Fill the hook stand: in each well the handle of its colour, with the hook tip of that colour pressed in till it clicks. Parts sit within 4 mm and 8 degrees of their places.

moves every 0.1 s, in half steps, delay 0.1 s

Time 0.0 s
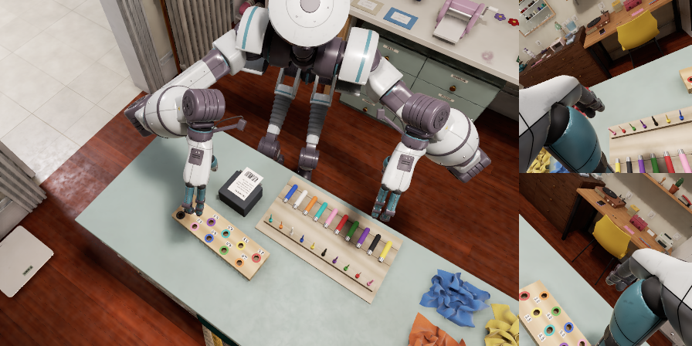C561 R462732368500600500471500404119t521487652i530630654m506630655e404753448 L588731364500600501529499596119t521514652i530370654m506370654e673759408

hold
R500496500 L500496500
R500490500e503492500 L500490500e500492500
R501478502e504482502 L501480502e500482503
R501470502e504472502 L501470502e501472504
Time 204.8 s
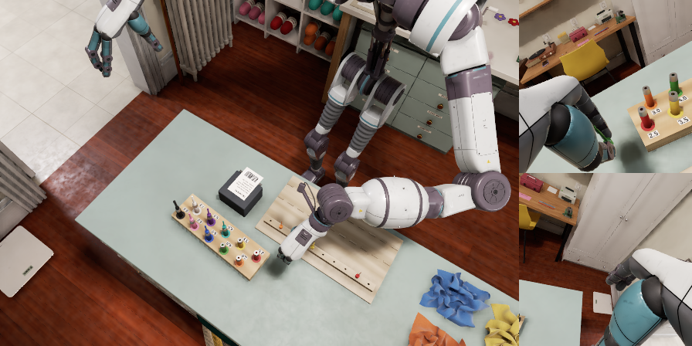C561 R420664426500600500417500444119t521487652i530630654m506630655e443674535 L516779336487599503560505580000t521456653i524430655m508445579e655738369

L367480514500502500500e369516500
L368484515500502500500e368510505
L371492519e373506512
L379496517498502501500e384502516
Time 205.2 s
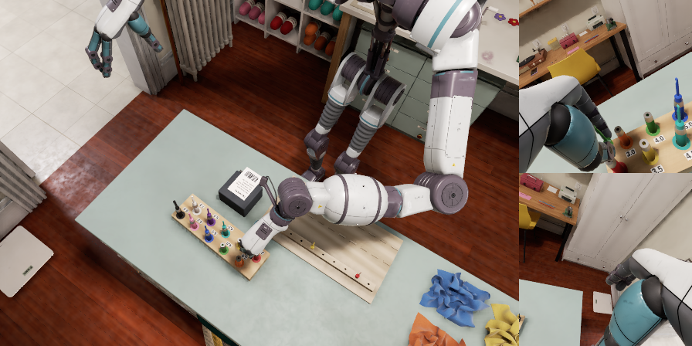C561 R420664426500600500417500444119t521487652i530630654m506630655e443674535 L489775340487599504561505579000t521456653i524430655m508445579e627739370

L409508519e412504517
L442516517e447508516
L473512508e479506509
hold
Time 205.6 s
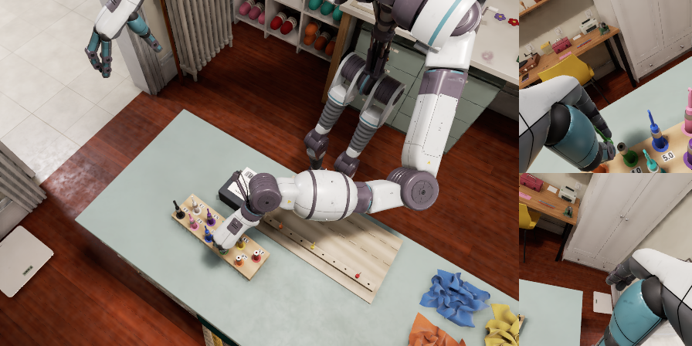C561 R420664426500600500417500444119t521487652i530630654m506630655e443674535 L474777343488599504562505578000t521456653i524430655m508445579e613740373

hold
L503502500
hold
hold
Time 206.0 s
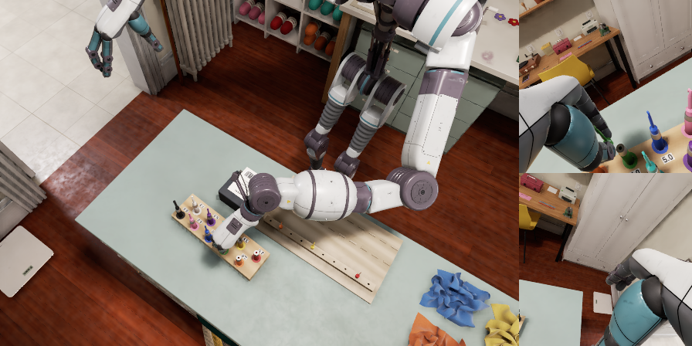C561 R420664426500600500417500444119t521487652i530630654m506630655e443674535 L475777343487599503562505578000t521456653i524430655m508445579e613740373

hold
hold
hold
L495504504
L489510506
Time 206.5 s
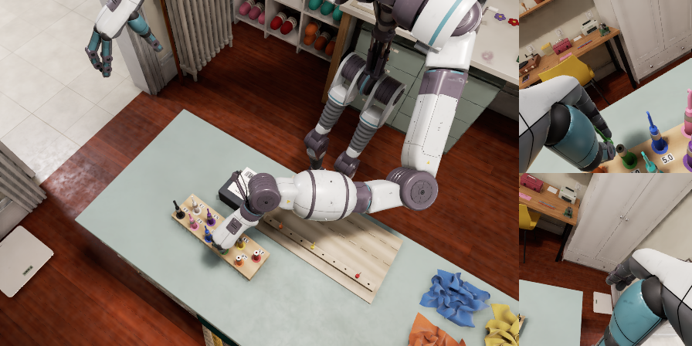C561 R420664426500600500417500444119t521487652i530630654m506630655e443674535 L475777343487599503562506578000t521456653i524430655m508445579e613740373

L489516506
L494516502
L498512501
L500508500
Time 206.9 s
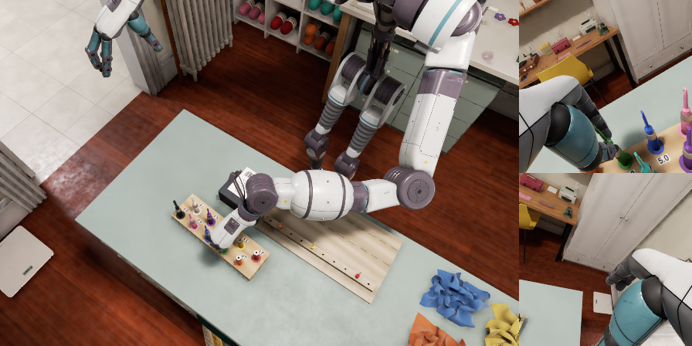C561 R420664426500600500417500444119t521487652i530630654m506630655e443674535 L473780344487599503562505578000t521456653i524430655m508445579e612741374

L500508500
L500508500
L498508501
L500506500
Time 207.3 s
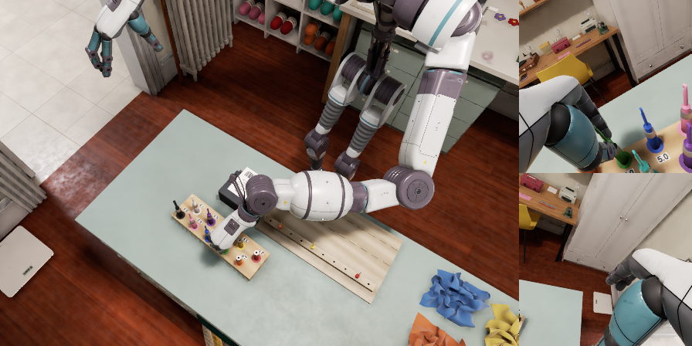C561 R420664426500600500417500444119t521487652i530630654m506630655e443674535 L473782344487599503562506578000t521456653i524430655m508445579e612742375

L500506500
hold
hold
hold
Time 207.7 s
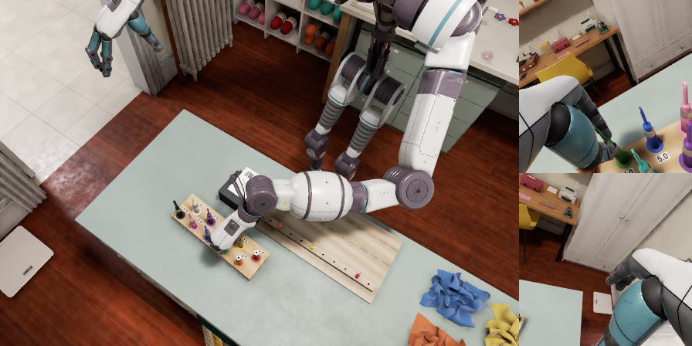C561 R420664426500600500417500444119t521487652i530630654m506630655e443674535 L473782344487599503562506578000t521456653i524430655m508445579e612742375

L500506500t504477492i504523491
L500512500t504476492i504524491
L500516500
L500516500
Li505525490
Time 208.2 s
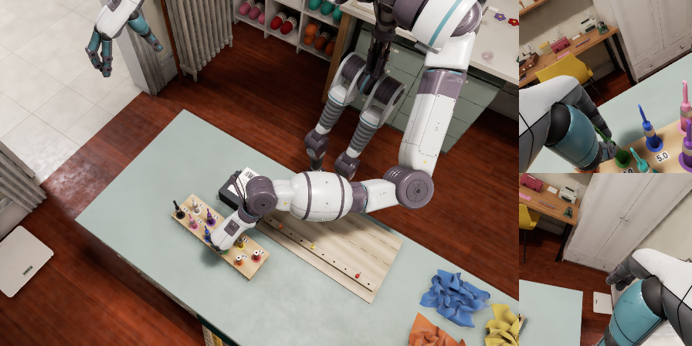C561 R420664426500600500417500444119t521487652i530630654m506630655e443674535 L473783344487599503562506578000t521456653i524429656m508445579e612743375

L500514500
L500514500
L500512500t506479492i494524489
Lt507483493i492518491
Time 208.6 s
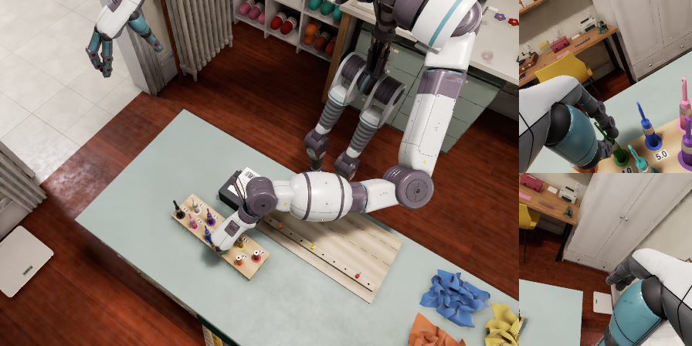C561 R420664426500600500417500444119t521487652i530630654m506630655e443675534 L473785344487599503562505578000t517446650i534441652m508445579e612743376

L499506498i498507496
L498506497t509488496i500508496
hold
hold
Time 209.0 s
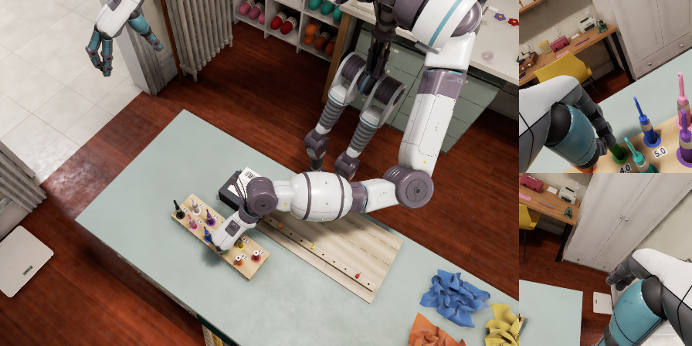C561 R420664426500600500417500444119t521487652i530630654m506630655e443674535 L473786345487599503562506578000t513444649i528446650m508445579e612743376

hold
Lt510487496
hold
hold
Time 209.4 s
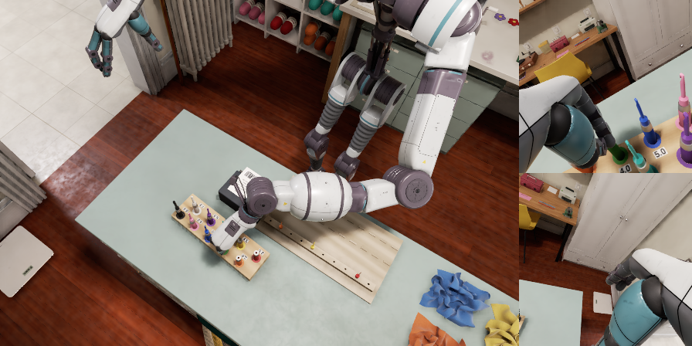C561 R420664426500600500417500444119t521487652i530630654m506630655e443674535 L473786345487599503562506578000t513445649i528446650m508445579e612743376

hold
hold
hold
hold
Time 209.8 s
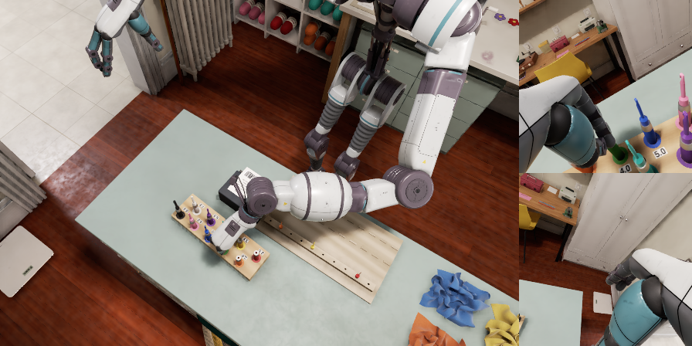C561 R420664426500600500417500444119t521487652i530630654m506630655e443674535 L473786345487599503562506578000t513445649i528446650m508445579e612743376

hold
hold
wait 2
L498500497t510490497i500505498m500500501
Lt509502501i499493502m500502504
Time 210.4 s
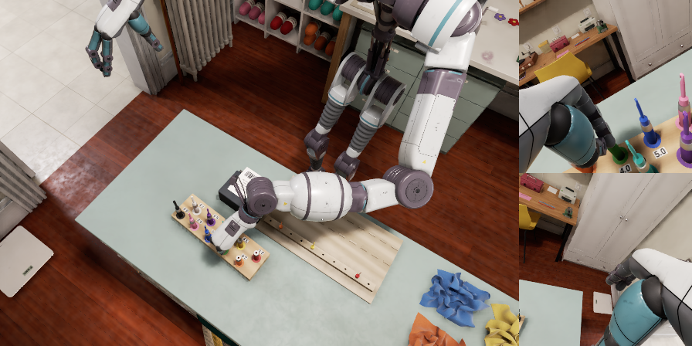C561 R420664426500600500417500444119t521487652i530630654m506630655e443674535 L473786345487599503562505578000t513445649i528446650m508445579e612743376

Lt506515503i497481504m500501508
Lt505519504i496475505m500500512
Lt506517504i496471506m500499511
Lt506510502i494471505m500499509
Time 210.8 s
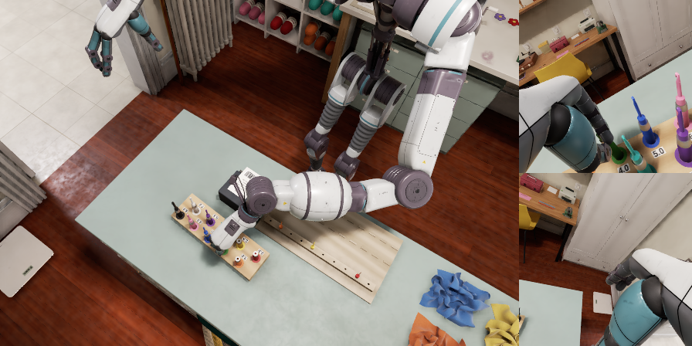C561 R420664426500600500417500444119t521487652i530630654m506630655e443674535 L473785345487599503562506578004t518462653i526430653m509445593e612743376

Li495474503
L501506492i494477502
Li495479502
Li495485501m499501498
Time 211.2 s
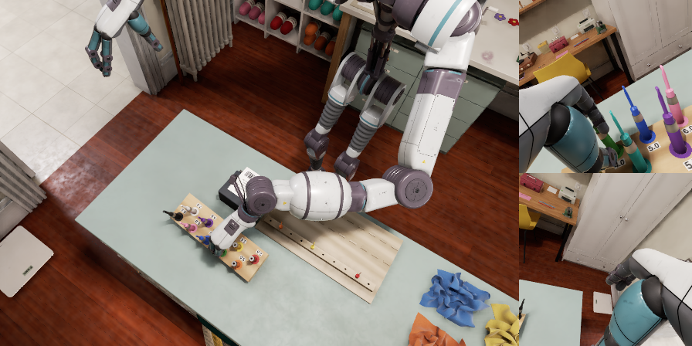C561 R420664426500600500417500444119t521487652i530630654m506630655e443674535 L472785345487599504563506578016t521465653i522411655m509445596e612743376

Lm500501498
L512496486i497495501m500501497
L521488479i497497501
L539474465i498499501
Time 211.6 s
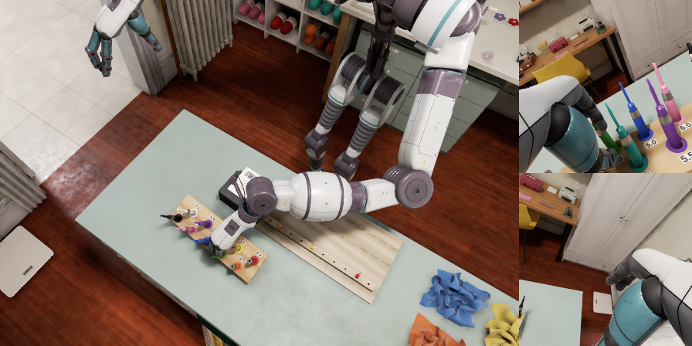C561 R420664426500600500417500444119t521487652i530630654m506630655e443674535 L474784344487599503563506578016t521465653i522411656m509446593e613743375

L558462458i498499500
L587462459500496500500i498499500
L610470469500496500500t501501500i499500500e605486475
L625484485500496500500t501497500i501508499e621488480
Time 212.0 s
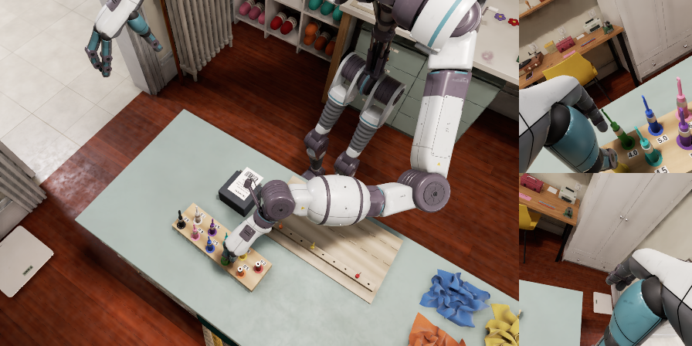C561 R420664425500600500417500444119t521487652i530630654m506630655e443674534 L493777336486599503561506579015t521465653i522413656m509446593e628741371

L630492501500496500500i501509498e628488490
L632500515502496499500t500501500i501504499e630488499
L630506521502494499500t499499500i500503500e629484504
L628512525t500495499i501505499m500500499
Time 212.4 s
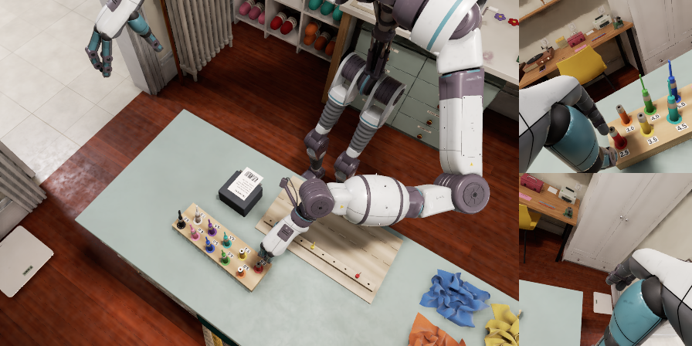C561 R420664426500600500417500444119t521487652i530630654m506630655e443674535 L520777339486599502558507581010t521464653i523420655m509446593e655738370

L628518528500496497500t500501500i500499500m500499500
L622520530t500501500i500499500
L611524533502498499500t500496499i500505499m500500499
L584526527t500499500i500500501m500501500e584464514
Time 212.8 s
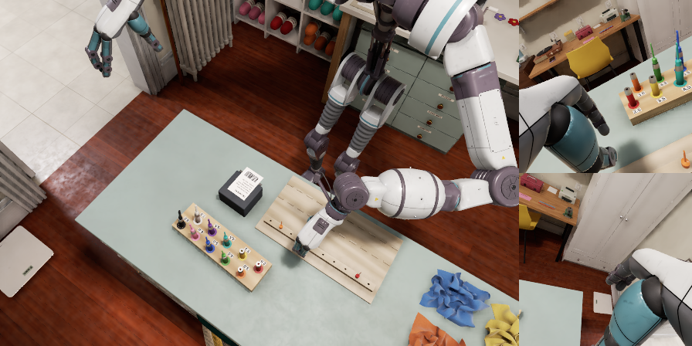C561 R420664426500600500417500444119t521487652i530630654m506630655e443674535 L544782346486599501557507582005t522461652i524424654m509445592e680732373

L552526515t500498500i500501500
L525518506t500503501i500497501m500500501
Lt500501501i500499500
L500502500
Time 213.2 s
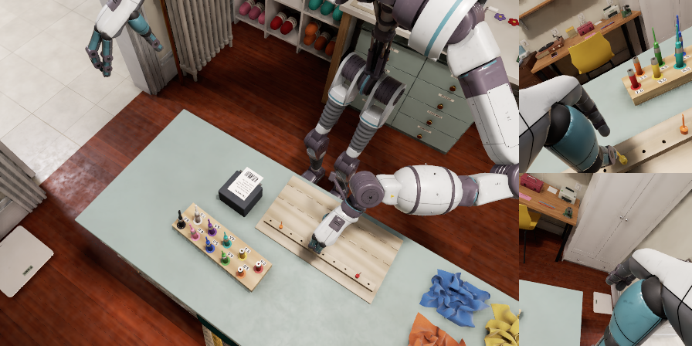C561 R420664426500600500417500444119t521487652i530630654m506630655e443675535 L549784347486599502557506582008t521462653i524422655m509446593e688729375

hold
hold
L502510503
L502524503502498499500
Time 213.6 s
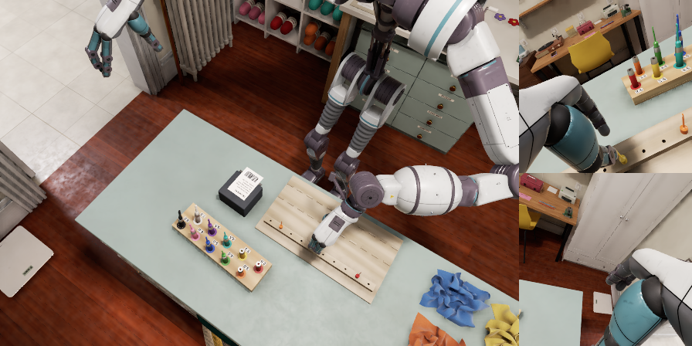C561 R420664426500600500417500444119t521487652i530630654m506630655e443674535 L549786347487599502557506582008t521462654i524422655m509446593e687729375

L501540504
L500550500
L500556500
L500554500
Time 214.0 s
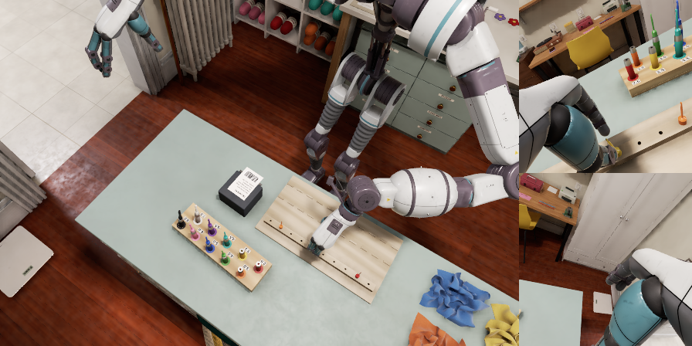C561 R420664426500600500417500444119t521487652i530630654m506630655e443674535 L549796348487599503556505583008t521462654i524422655m509446593e687733377

L500544500
L500530500t500497500i500501500
L500518500t500494500i500504500
L500508500t500494500
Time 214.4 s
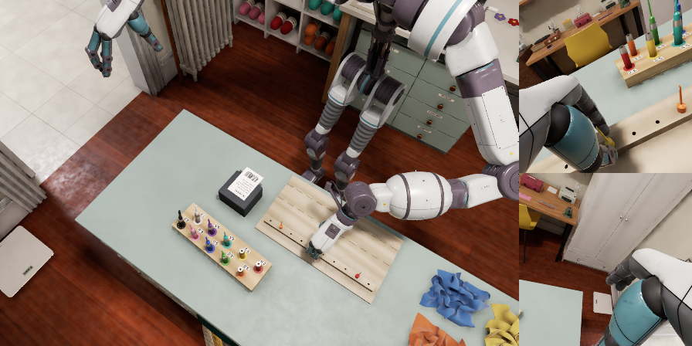C561 R420664426500600500417500444119t521487652i530630654m506630655e443674535 L549802348487599503556505583004t521459654i524423655m509446593e686736379

Lt500494499i500504500
Lt500495499i501504500
Lt500497499i500503499
Lt501490497i502510497m500500497
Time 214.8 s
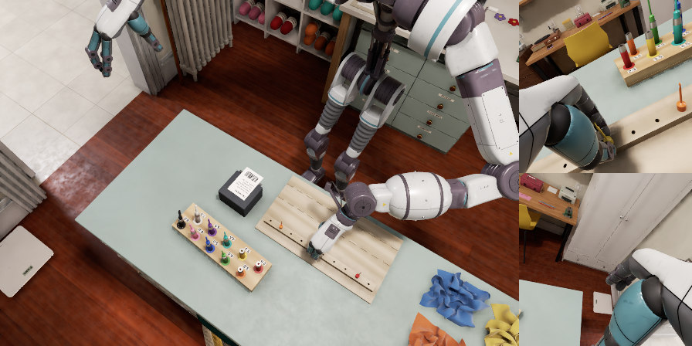C561 R420664426500600500417500444119t521487652i530630654m506630655e443674535 L549802348487599503556505583000t521456653i524426655m509446593e686737379

L500498500t502483494i503516494m500501496
L500484500t502482494i503517494m500501496e501488492
L497470500t502482494i503517494m500500496
L487456500m500500496
